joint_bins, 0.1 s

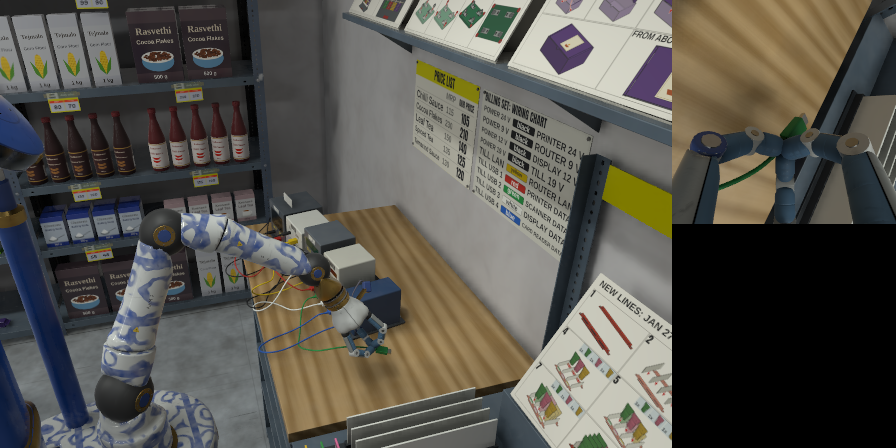R joints -39 24 -48 105 3 30 90, 604 -71 947, 46 -30 -84, -13 -95 27, 1, tips 0 -9 133, 5 3 131, -8 6 133. Torso joints 430. Base. Camera 110 -918 1790, 38 80 -46, 90 -44 -2

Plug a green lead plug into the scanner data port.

128 128 128 128 128 128 128 1 128 128 128 128 128 128 128 128 128 128 120 124 128
